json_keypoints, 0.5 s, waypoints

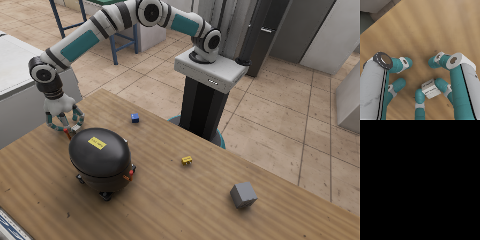R 713 -237 18, -1 4 -100, -14 99 4, 54, tips 0 -34 146, 34 -11 146, 21 29 147, -21 29 147, -33 -11 147. Base. Camera 925 414 635, -61 -35 -71, -58 81 9
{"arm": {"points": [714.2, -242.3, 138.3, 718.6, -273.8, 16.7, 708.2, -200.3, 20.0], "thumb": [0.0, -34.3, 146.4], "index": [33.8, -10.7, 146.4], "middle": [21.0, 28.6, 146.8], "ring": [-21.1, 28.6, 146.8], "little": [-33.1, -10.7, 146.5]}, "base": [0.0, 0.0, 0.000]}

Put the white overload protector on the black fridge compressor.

{"arm": {"points": [714.4, -242.0, 152.7, 717.3, -262.7, 31.6, 709.9, -210.8, 34.0], "thumb": [0.0, -25.0, 143.4], "index": [22.2, -7.6, 142.2], "middle": [13.7, 18.7, 142.1], "ring": [-13.2, 18.8, 142.2], "little": [-21.4, -6.8, 142.4]}}
